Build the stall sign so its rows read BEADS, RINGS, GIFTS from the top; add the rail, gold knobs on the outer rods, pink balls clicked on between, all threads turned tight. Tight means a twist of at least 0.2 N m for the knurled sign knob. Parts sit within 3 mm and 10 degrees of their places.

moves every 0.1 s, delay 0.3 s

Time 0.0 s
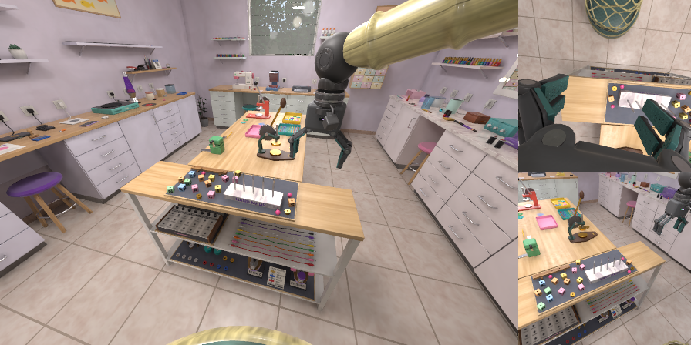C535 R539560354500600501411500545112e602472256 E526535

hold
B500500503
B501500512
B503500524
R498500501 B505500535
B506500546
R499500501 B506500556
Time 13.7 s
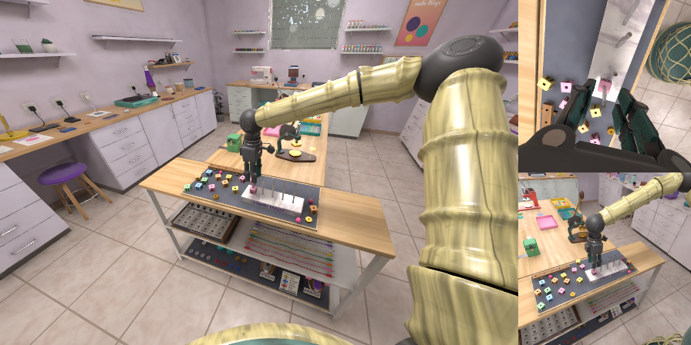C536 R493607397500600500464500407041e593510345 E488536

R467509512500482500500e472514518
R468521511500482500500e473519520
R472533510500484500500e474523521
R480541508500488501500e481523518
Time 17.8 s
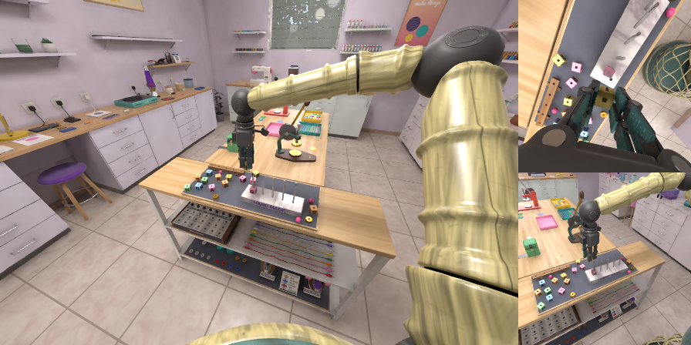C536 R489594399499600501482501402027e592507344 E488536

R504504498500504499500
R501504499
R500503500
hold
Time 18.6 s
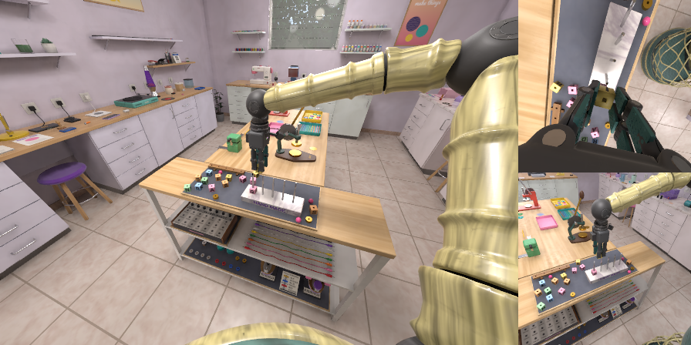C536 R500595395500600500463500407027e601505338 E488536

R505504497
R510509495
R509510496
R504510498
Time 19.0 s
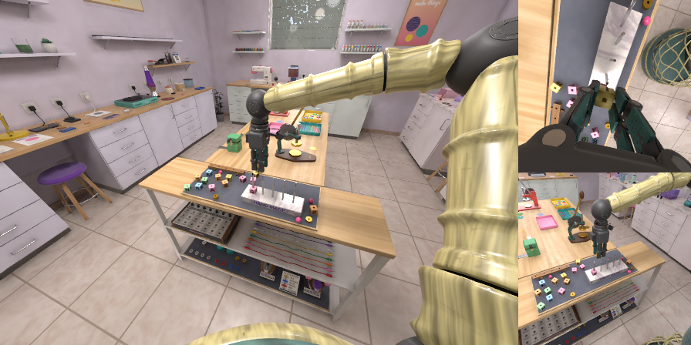C536 R500595395500600500464500407027e601505339 E488536

R500513499e502506504
R500517499e501508506
R500523500e500509507
R500528500e498510508
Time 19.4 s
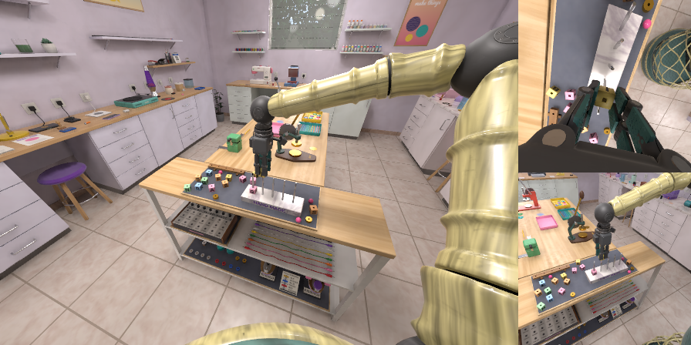C536 R503600393500600500464500407027e604506338 E488536

R499535500e495512511
R499539500e495513512
R500535500e496513511
R500528499
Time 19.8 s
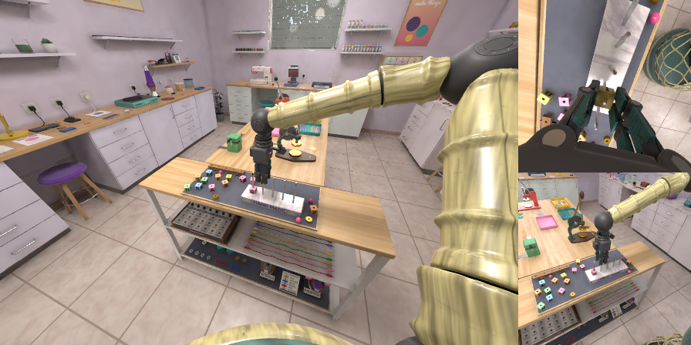C536 R503611393500600500464500407027e603510341 E488536

R500517499
R499508499500500501510
R499502500500500501509
R500500500500500500500
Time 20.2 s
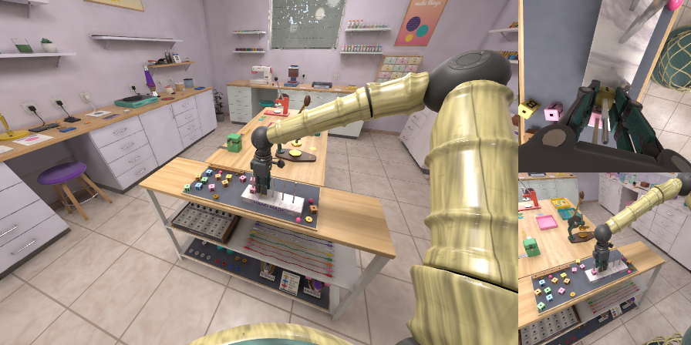C536 R503625393501600500464500407027e601516346 E488536

hold
hold
R500500500
hold
hold
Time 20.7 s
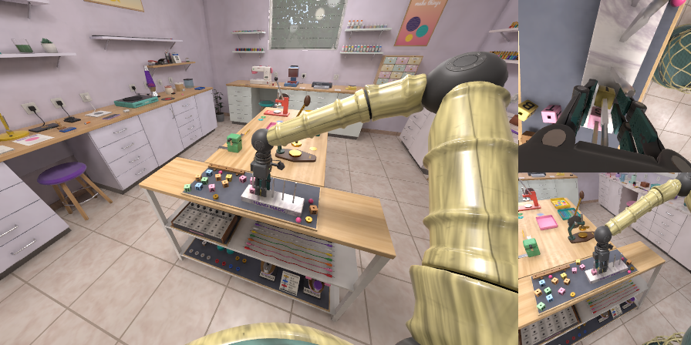C536 R503626393500600500464500407037e601516346 E488536

hold
R500489500500500500504
R500476500
R499461499e506487488
R499453499e507486487
R496449502500498500500e503484487
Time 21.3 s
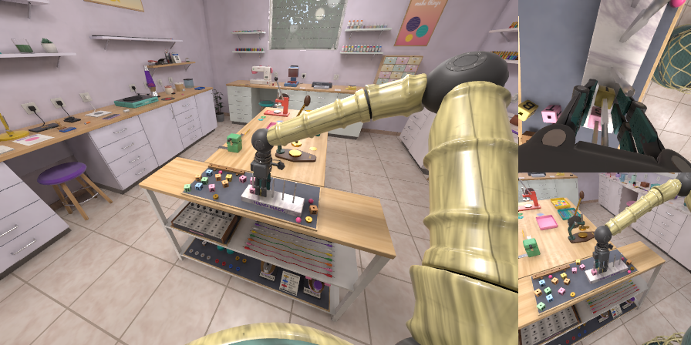C536 R503625393500600500464500407037e601516346 E488536

R491452506500495500500e496486492
R476469515500491499500e479494506
R462489524499487499500
R454505529499486500500
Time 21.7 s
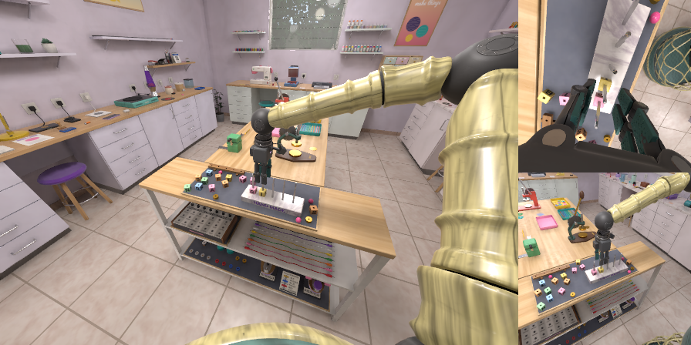C536 R503606393500600500465500406041e603509340 E488536

R454511529500487500500
R455515528501488500500e455517525
R456518528501489501500e457521524
R456522529501488501500e456523523
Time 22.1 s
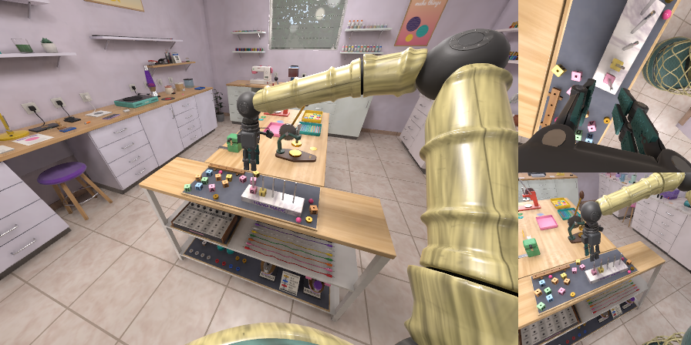C536 R489598402500600499481499402041e591509346 E488536

R457522527501488500500e455524520
R458523526501489500500e455526518
R458525526501489501500e456528516
R461528524501489501500e459529514
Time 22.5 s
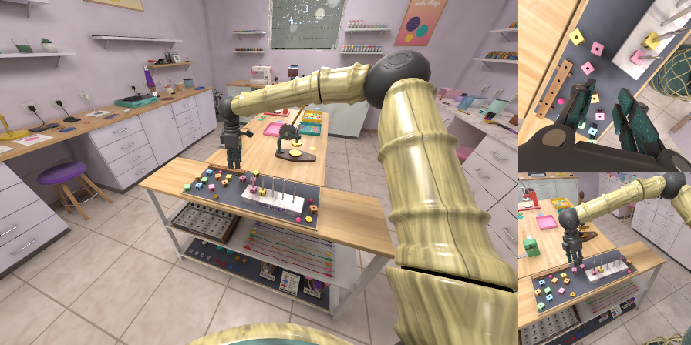C536 R473604413500600499496499400041e571517356 E488536

R466528521501489501500e463529512
R476524515501491500500e474523508
R486519509501493500500
R494512504
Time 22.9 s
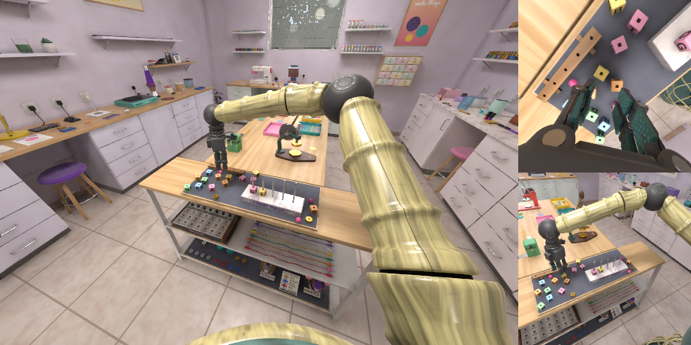C536 R453615426500600499515499401041e551529364 E488536

R498506501
hold
hold
hold
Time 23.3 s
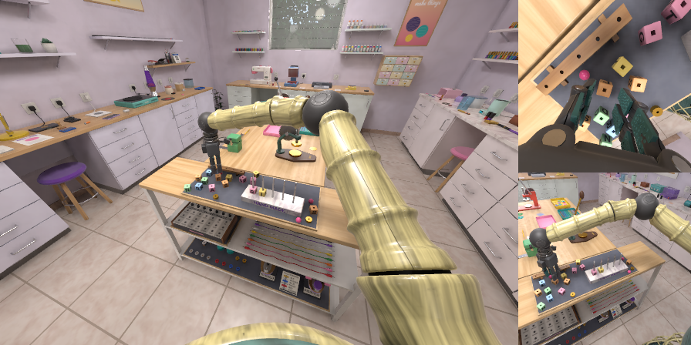C536 R446623431500600499525499403041e543537366 E488536

R500509499500499500500
R500519499
R500522499
R500519500
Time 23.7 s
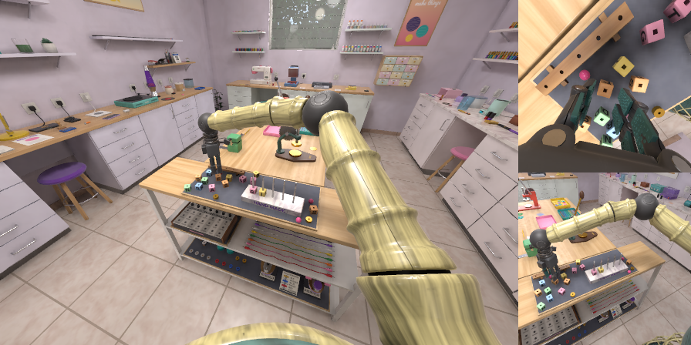C536 R446624431500600500525500403041e543537367 E488536

R500513500
R501508499
hold
R500500500
